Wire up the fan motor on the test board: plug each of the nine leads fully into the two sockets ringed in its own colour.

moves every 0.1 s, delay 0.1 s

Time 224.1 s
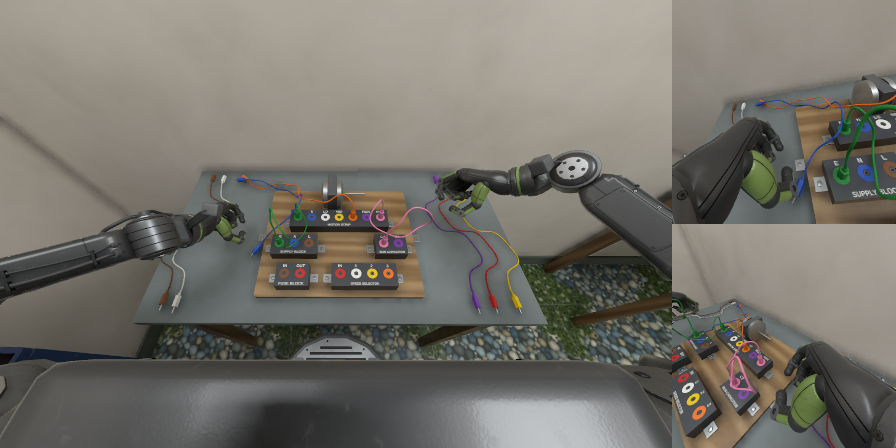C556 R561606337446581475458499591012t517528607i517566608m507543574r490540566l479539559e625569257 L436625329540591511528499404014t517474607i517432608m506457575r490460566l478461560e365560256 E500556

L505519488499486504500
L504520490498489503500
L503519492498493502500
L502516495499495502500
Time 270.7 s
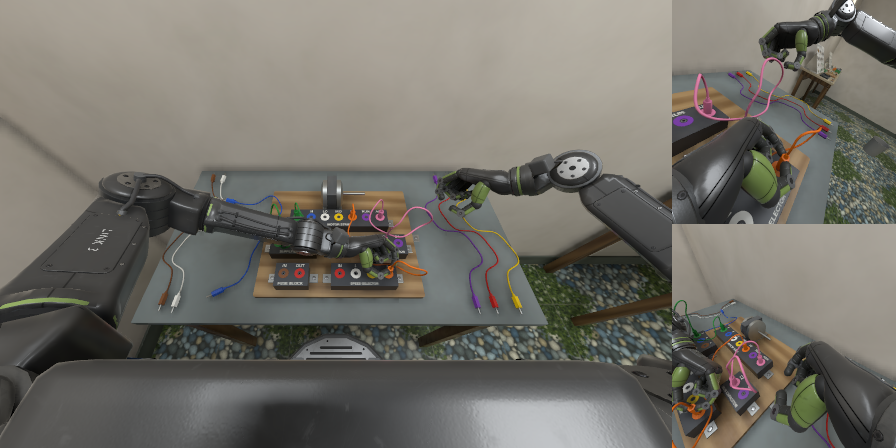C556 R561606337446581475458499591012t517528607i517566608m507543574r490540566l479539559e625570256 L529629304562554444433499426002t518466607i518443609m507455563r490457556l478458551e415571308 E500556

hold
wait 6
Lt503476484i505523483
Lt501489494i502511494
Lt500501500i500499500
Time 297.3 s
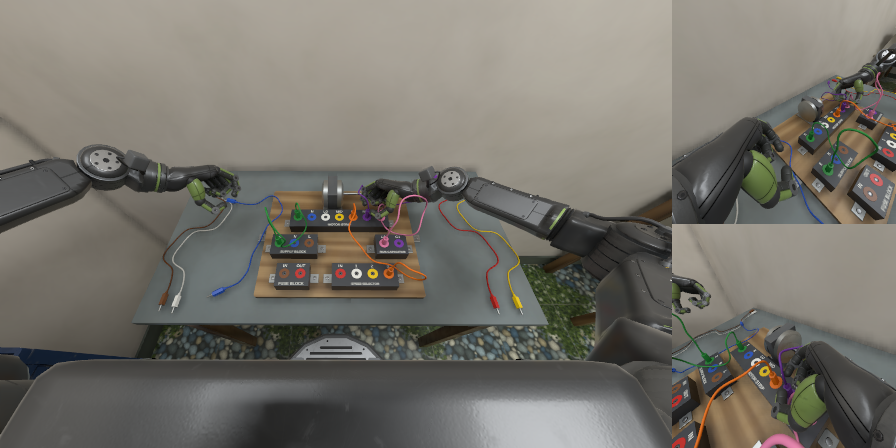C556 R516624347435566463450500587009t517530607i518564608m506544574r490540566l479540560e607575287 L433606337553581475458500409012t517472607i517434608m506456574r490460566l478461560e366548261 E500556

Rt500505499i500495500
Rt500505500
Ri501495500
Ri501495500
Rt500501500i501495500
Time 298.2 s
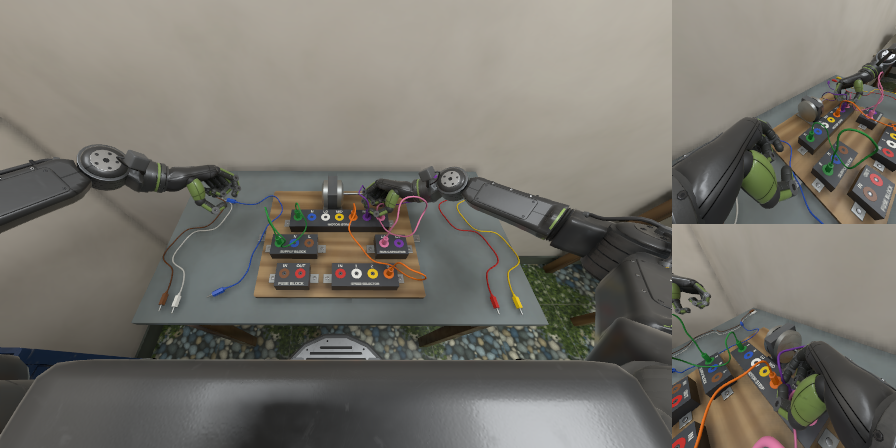C556 R516624347435566463450500587000t518536607i519553608m507544574r490540566l479540560e607575287 L433606337553581475458500409012t517472607i517434608m506456574r490460566l478461560e366548261 E500556

Rt500505499i501495498
Ri501498499
Rt500505497i501495497
Rm500500498r500501499l500500499
Rm500500497r500501498l500500498
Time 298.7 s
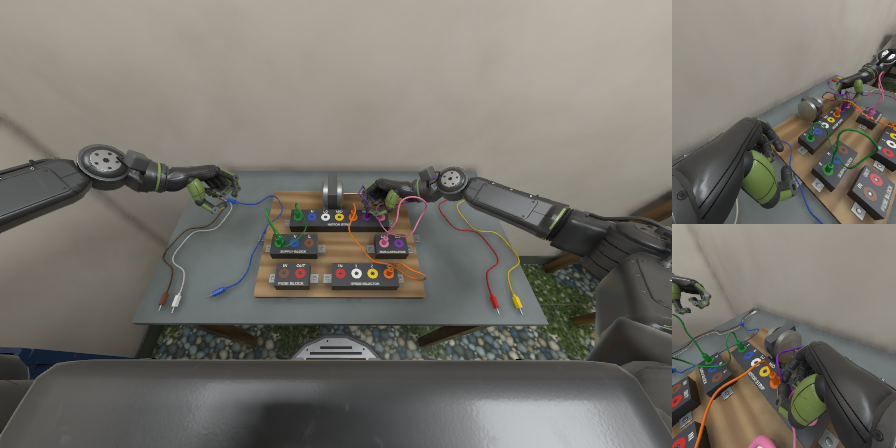C556 R516624347435566463450500587000t518538607i519552609m507544574r490540566l479540560e607575287 L433606337553581475458500409012t517472607i517434608m506456574r490460566l478461560e366548261 E500556

Rm500500497r500500497
R501500499m500500498r500500498l500500498
R501501499r500500498
R501503499m500500499
R500505499
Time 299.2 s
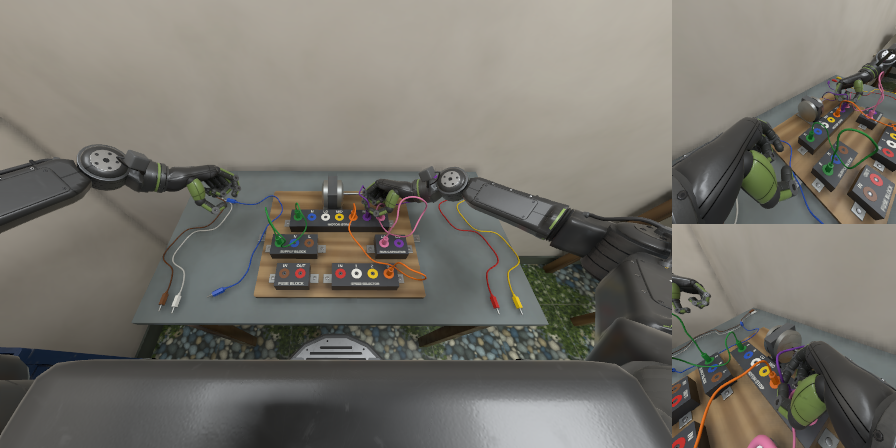C556 R516624347435566463450500587000t518538607i519552608m507544571r490540563l479540557e607575287 L433606337553581475458500409012t517472607i517434608m506456574r490460566l478461560e366548261 E500556

R501506499
R501508498
R501510498t500506498i501495498
R501511498i501494497
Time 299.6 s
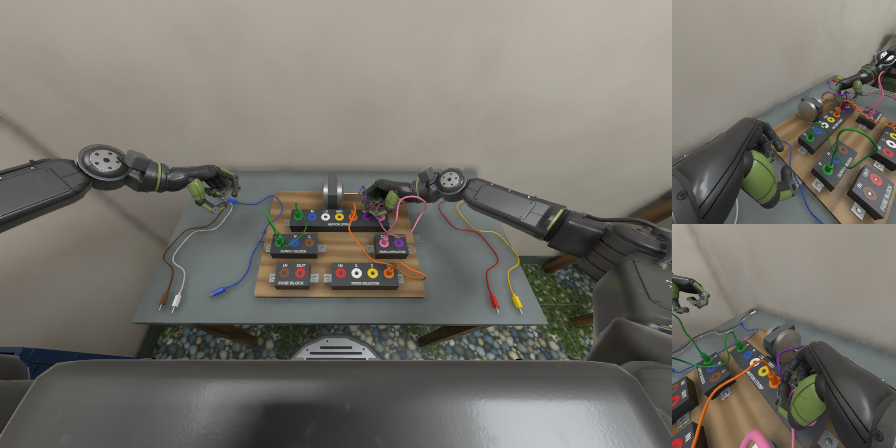C556 R516625347435566463450499587000t518538606i520551607m507544570r490540562l478540557e607576287 L433606337553581475458500409012t517472607i517434608m506456574r490460566l478461560e366548262 E500556

R501512497t500507497
R501511498i500493497
R502512498t500508497l500500499
R502514498t500509497i501492497m500500499
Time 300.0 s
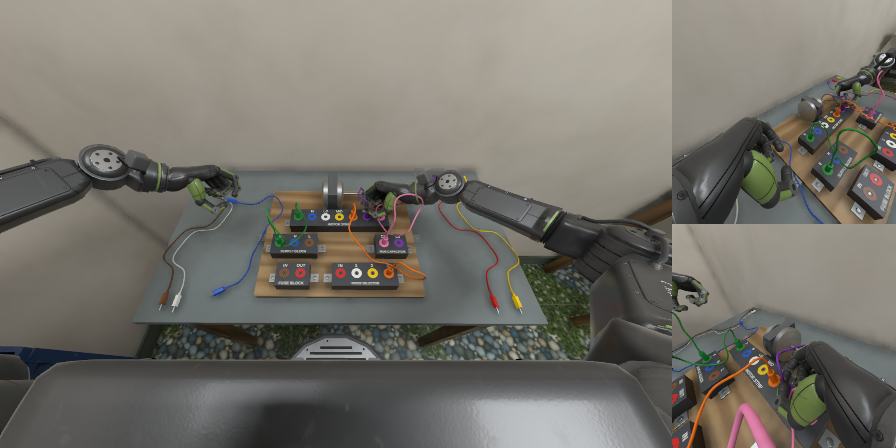C556 R516626348435566463450499587000t519538605i520551606m507544570r490540562l478540557e606577288 L433606337553581475458500409012t517472607i517434608m506456574r490460566l478461560e366548262 E500556

R503516498
R503518497t500510496i502492496r500501499
R501500501500500500500t500511496i502491496
hold
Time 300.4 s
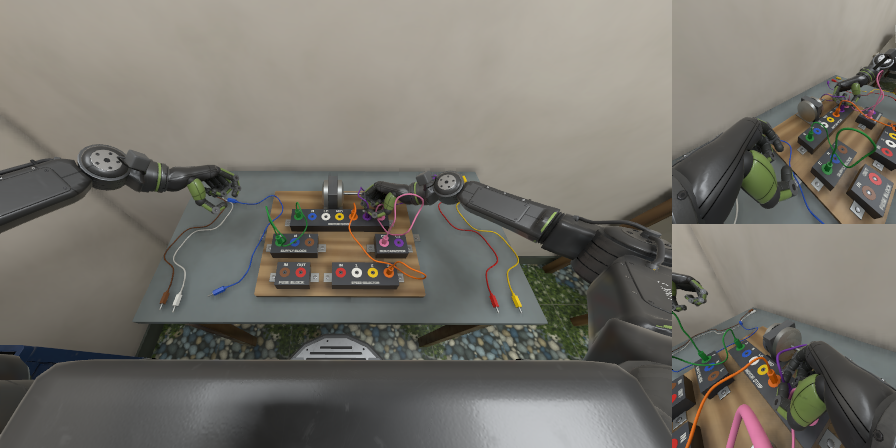C556 R516627348434566464450498587000t520537605i520550606m507544569r490541562l478540556e606578288 L433606337553581475458500409012t517472607i517434608m506456574r490460566l478461560e367549262 E500556

R501502501t500512495i502490495m500500499l501500499
Rt500513494r500500499
Rt500514493
Ri502489493
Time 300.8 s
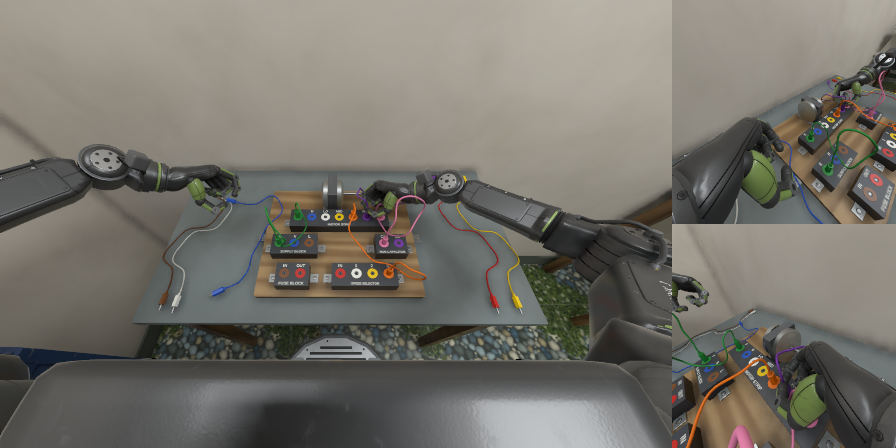C556 R515626348435566464450498587000t519537606i520550607m507544568r490541561l479540555e606577287 L433606337553581475458500409012t517472607i517434608m506456574r490460566l478461560e366548262 E500556

Rt500515493m500500499
Rt500515492i502488492l500501499
R501499500t500516492i502488492
Rt500516491i502487491r500501499
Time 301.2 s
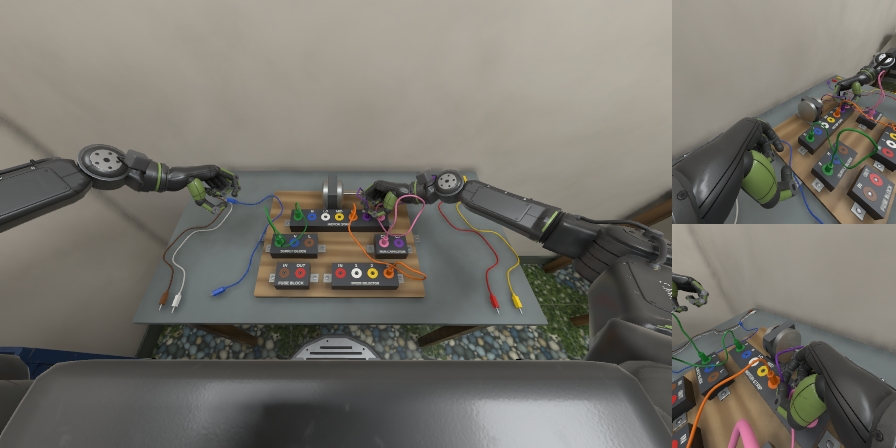C556 R515626348435566464450498587000t519538606i520550607m507544567r490541560l479540554e606577287 L433606337553581475458500409012t517472607i517434608m506456574r490460566l478461560e366548262 E500556

Rt500515492i502488492m500500499
Rt500512494i502490494
R501499499t499509496i501493496m499500500
Rt499506498i501496498m500500501r500499501l500499501
Rt499504498i501497498m500500503r500499502l500499502
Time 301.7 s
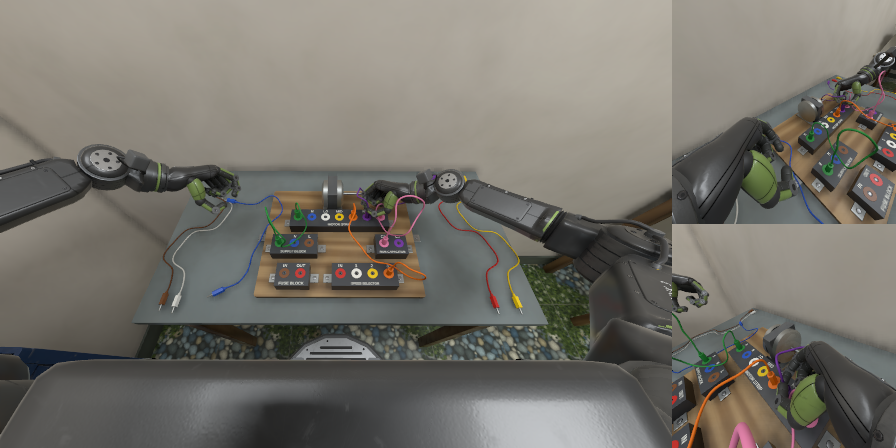C556 R516626348435566464450499587000t519538606i520550607m507544567r490542560l479541554e606577287 L433606337553581475458500409012t517472607i517434608m506456574r490460566l478461560e366548261 E500556

Ri500497498
Rt499505498m500500502r500500502
Rm500500502l501500501
R501499499
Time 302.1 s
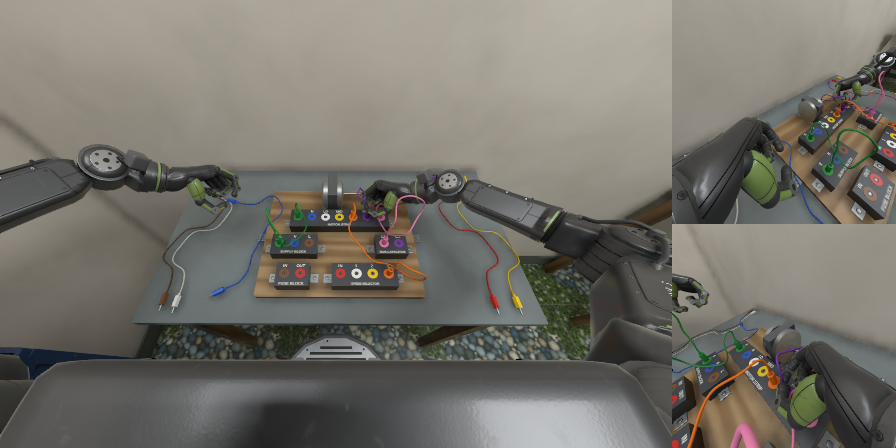C556 R516626347435566464450499587000t519537606i519550607m507544569r490541562l478540556e606577287 L433606337553581475458500409012t517472607i517434608m506456574r490460566l478461560e366548261 E500556

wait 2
Rt499502499i500499499r500499501l500500501
Rt498496499i499507500m500500502r500500502l500500502
Rt498492500i498514500
Rt499490501i498514500m500500502r499500502l500500502
Rt500492501m500500502
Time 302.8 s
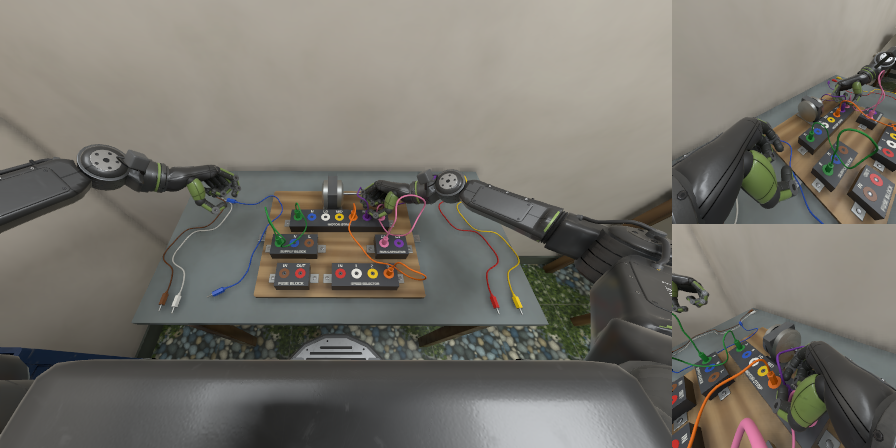C556 R516626347435566464450499587005t518532606i518560607m507544573r490541564l479540558e606577287 L433606337553581475458500409012t517472607i517434608m506456574r490460566l478461560e366548261 E500556

Rt500495500l500499501
Rt500499499r500500501
hold
R500499499t500502500
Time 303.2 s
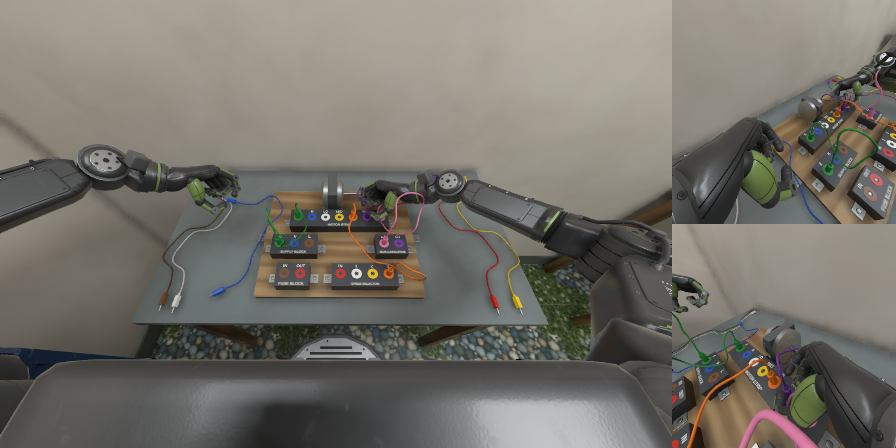C556 R516626347435566464450499587013t518527606i517566608m507544574r490540566l479539560e606577287 L433606337553581475458500409012t517472607i517434608m506456574r490460566l478461560e366548261 E500556

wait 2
R502498500
R504491502
R508482503
R512473506501500498500
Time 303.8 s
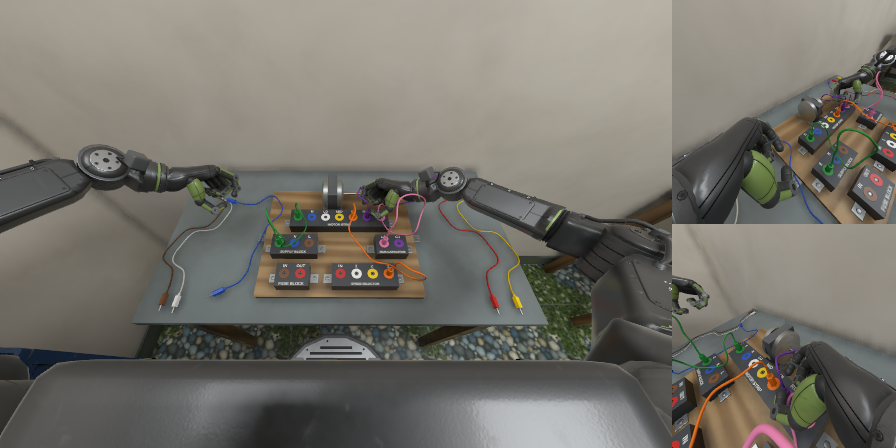C556 R517623348435566463450499587012t518528606i517566608m507544574r490541566l479539560e607576287 L433606337553581475458500409012t517472607i517434608m506456574r490460566l478461560e366548261 E500556

R517467511502499496500t499500500
R524467517503499492500
R531471524505499487500
R537480530508498482500e498474511
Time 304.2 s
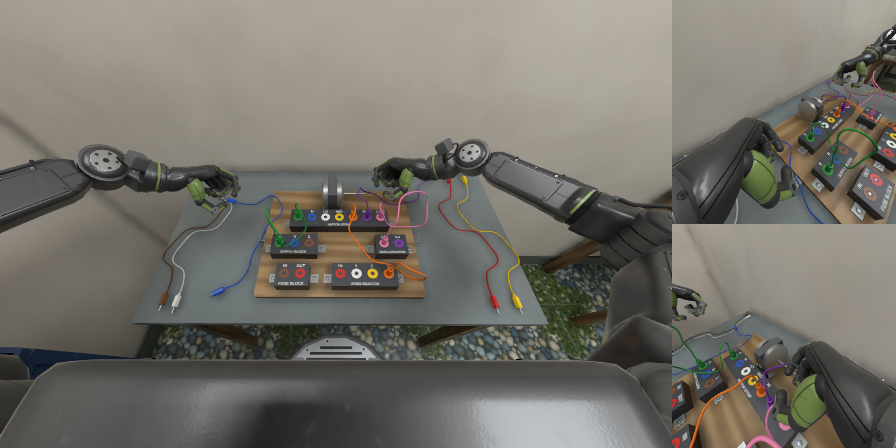C556 R526611355441573466450500586012t517528606i517566608m507544574r490541566l479539560e609568288 L433606337553581475458500409012t517472607i517434608m506456574r490460566l478461560e366548261 E500556

R543488534511497477500e495474513
R546494535513497475500e493477513
R548498536514498475500
R546504533514498475500
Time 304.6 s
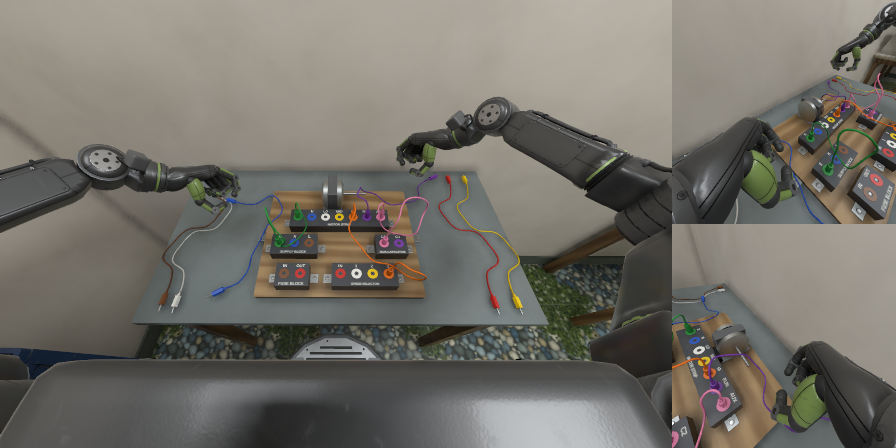C556 R546607371471593479447503585012t517528606i517566608m507544574r490541566l479539560e608557292 L433606337553581475458500409012t517472607i517434608m506456574r490460566l478461560e366548261 E500556

R543511530514498474500
R539519527514499474500
R535526524515498475500
R531533521515498475500
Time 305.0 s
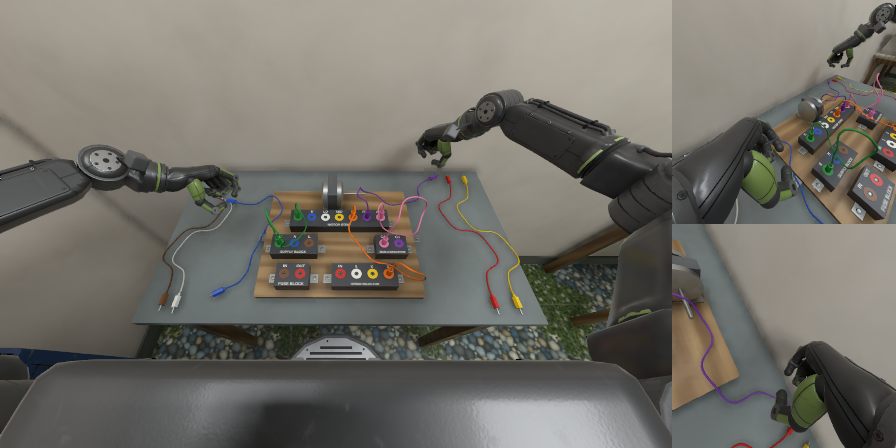C556 R565614385509600499447506585012t517528606i517566608m507544574r490541566l479539560e605554296 L433606337553581475458500409012t517472607i517434608m506456574r490460566l478461560e366548261 E500556

R528537519515498475500
R522536516514498477500e489511507
R518535512513498479500
R510530508510498484500
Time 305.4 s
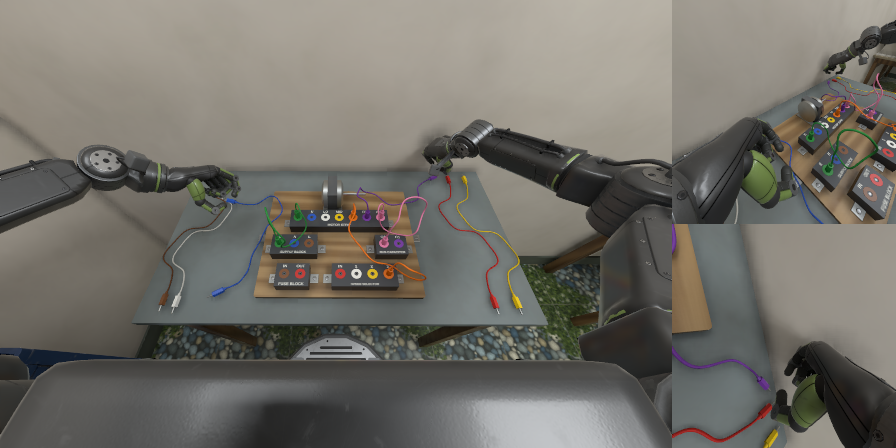C556 R579628394544588520447507584012t517528606i517566608m507544574r490541566l479539560e601558298 L433606337553581475458500409012t517472607i517434608m506456574r490460566l478461560e366549261 E500556

R505526504507498489500
R502518501504499494500
R501511499502499498500
R500505499
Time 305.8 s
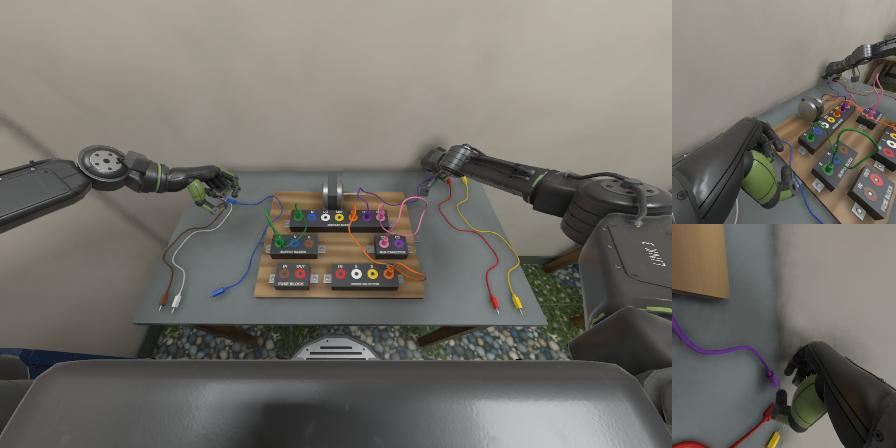C556 R581638397555579528447508584012t517528606i517566608m507544574r490541566l479539560e597565300 L433606337553581475458500409012t517472607i517434608m506456574r490460566l478461560e366548261 E500556

hold
hold
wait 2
R500502499500498500500
R500504499500495500500
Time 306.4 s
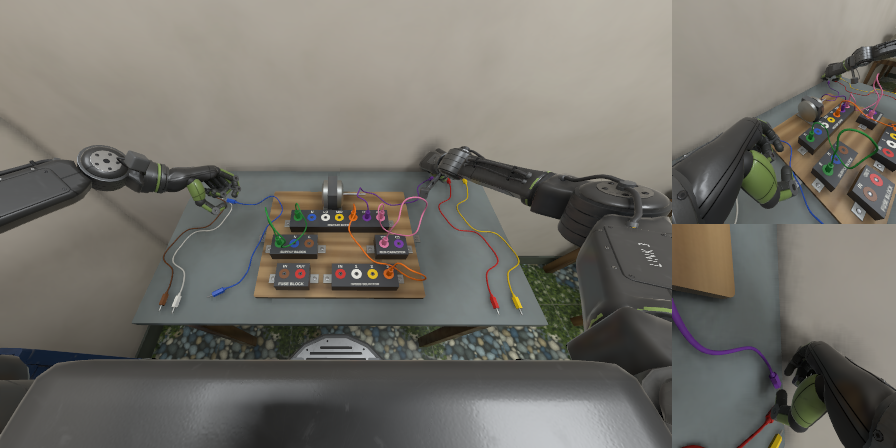C556 R581639397555578529446507584012t517528606i517566608m507544574r490541566l479539560e597566300 L433606337553581475458500409012t517472607i517434608m506456574r490460566l478461560e366548261 E500556

R500505499500495501500
R501504499500496501500
R500504499
R500504499
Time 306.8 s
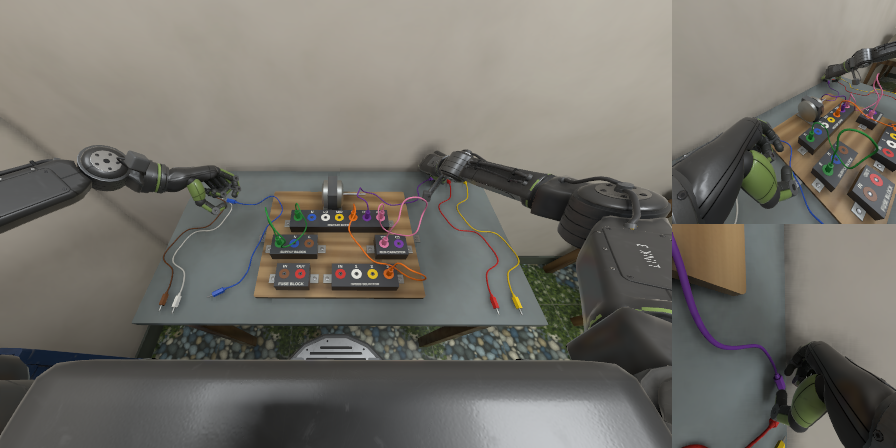C556 R581641397552579532440507580012t517528606i517566608m507544574r490541566l479539560e597567299 L433606337553581475458500409012t517472607i517434608m506456574r490460566l478461560e366548261 E500556

R500505499
R501505499
R500505499
R500505498i500500501
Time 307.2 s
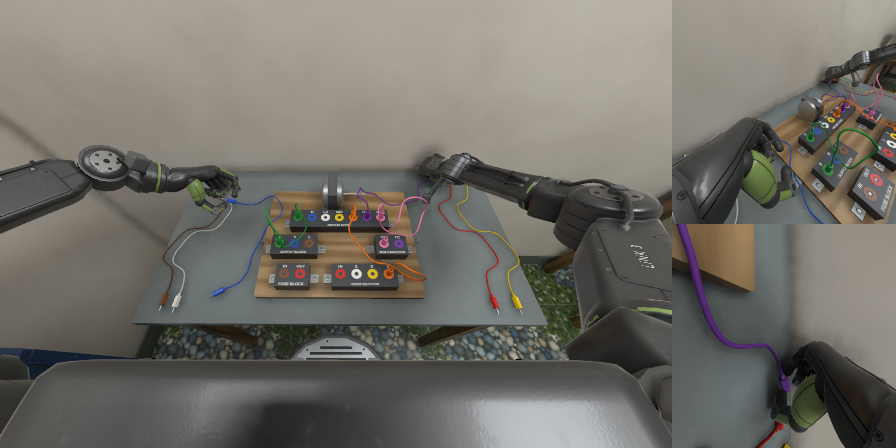C556 R581644397552579533440507580012t517528606i517566607m507544574r490541566l479539560e596568299 L433606337553581475458500409012t517472607i517434608m506456574r490460566l478461560e366548261 E500556

R500499498
hold
hold
hold
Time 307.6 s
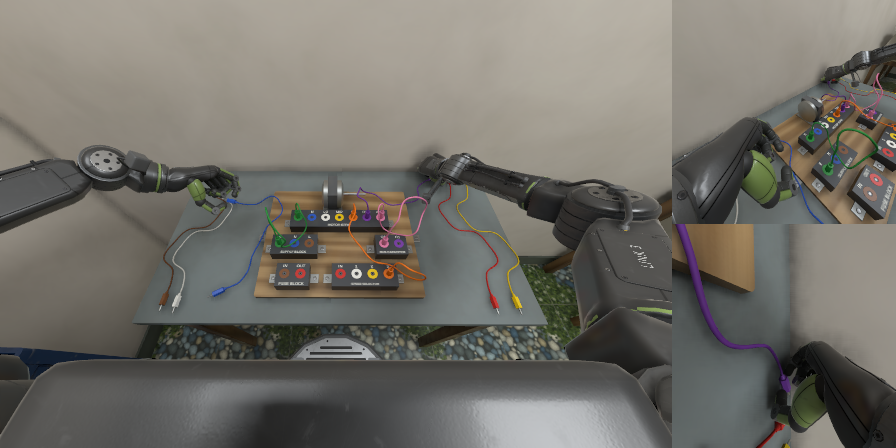C556 R581644397552579533440507580012t517528606i517566608m507544574r490541566l479539560e596568300 L433606337553581475458500409012t517472607i517434608m506456574r490460566l478461560e366548261 E500556

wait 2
R500500498t501505500i501495500
R499501498
hold
Rt500502500i500495500
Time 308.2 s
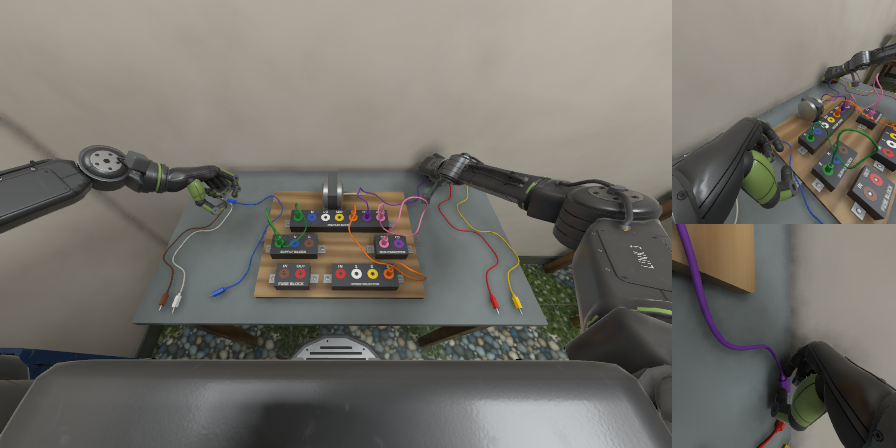C556 R581644397552579533440507580007t518531607i518563608m507544574r490541566l479539560e596568300 L433606337553581475458500409012t517472607i517434608m506456574r490460566l478461560e366548261 E500556

Ri500495500
Rt500502500
Rt501503498i501496498r500500499
Rt502513492i503488492m500500497r500500497l501501498
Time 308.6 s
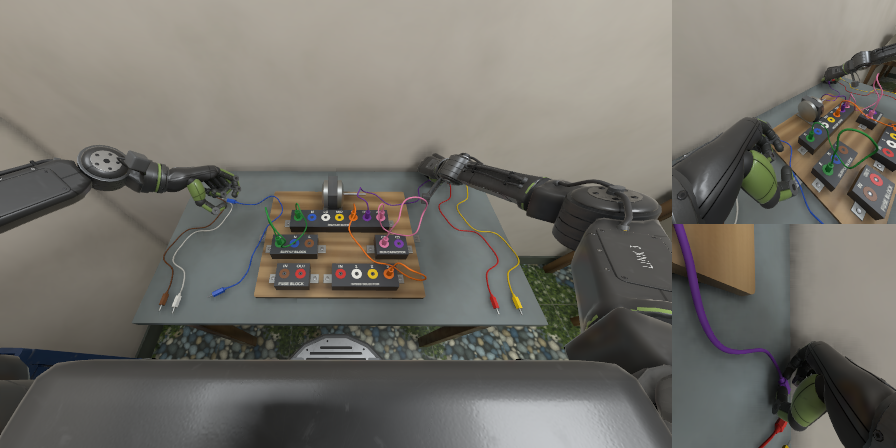C556 R581644397552579533440507580003t518533607i518559608m507544574r490541566l479539560e596568300 L433606337553581475458500409012t517472607i517434608m506456574r490460566l478461560e366548261 E500556

Rt503522485i505480485
Rt503524483i504479485m500500497r500500497l501500497
Rt503525483i502478486m500500497r500500497l501500497
Ri504478486m500500497
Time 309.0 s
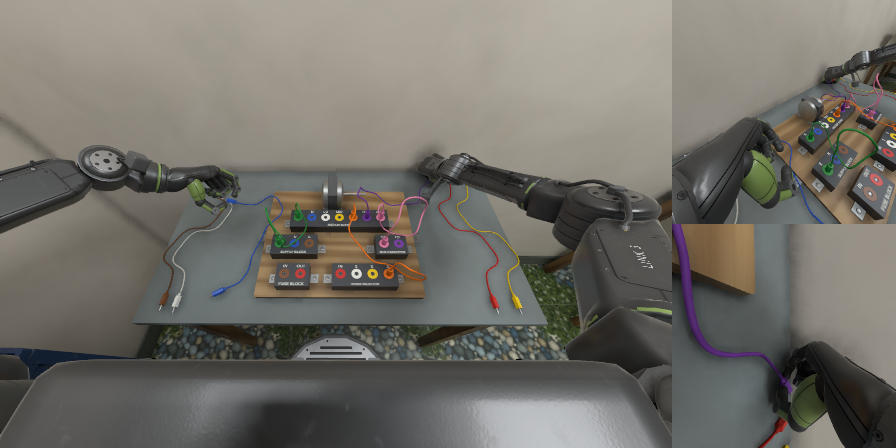C556 R581644397552579533440507580001t518534606i519558606m507544571r490541563l479539557e596568300 L433606337553581475458500409012t517472607i517434608m506456574r490460566l478461560e366548261 E500556

Rt503525482m500500497r500500497l500500498
R502500499t503525481i505478484m500500497l500500498
R502497499499500500500m500500497r500501497l500500498
R501492498499501501500
